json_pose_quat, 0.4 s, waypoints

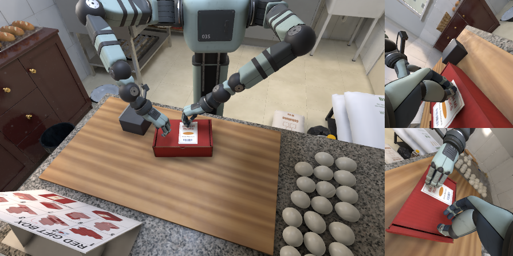R 455 -217 876, -13 -5 -99, 39 92 -10, 22, tips 12 22 104, 18 57 106, 3 57 105, -11 57 102. L 393 -112 847, 7 -18 -98, 1 98 -18, 0, tips 11 -40 103, 18 -43 105, 3 -42 105, -10 -42 102. Base. Camera 1022 -69 1514, -67 -3 -75, -2 100 -2
{"right": {"position": [0.455, -0.217, 0.876], "rotation": [0.060, -0.202, -0.977, 0.037], "gripper": 0.022, "thumb": [0.012, 0.022, 0.104], "index": [0.018, 0.057, 0.106], "middle": [0.003, 0.057, 0.105], "ring": [-0.011, 0.057, 0.102]}, "left": {"position": [0.393, -0.112, 0.847], "rotation": [0.035, 0.001, 0.995, -0.091], "gripper": 0.000, "thumb": [0.011, -0.040, 0.103], "index": [0.018, -0.043, 0.105], "middle": [0.003, -0.042, 0.105], "ring": [-0.010, -0.042, 0.102]}, "base": [0.000, 0.000, 0.000]}

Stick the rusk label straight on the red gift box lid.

{"right": {"position": [0.435, -0.247, 0.853], "rotation": [-0.031, -0.005, -0.996, -0.080], "middle": [0.003, 0.058, 0.105], "ring": [-0.011, 0.056, 0.102]}, "left": {"position": [0.392, -0.110, 0.840], "rotation": [0.034, 0.001, 0.996, -0.085], "thumb": [0.014, -0.050, 0.099], "index": [0.017, -0.036, 0.102], "middle": [0.004, -0.038, 0.103], "ring": [-0.010, -0.043, 0.102]}}
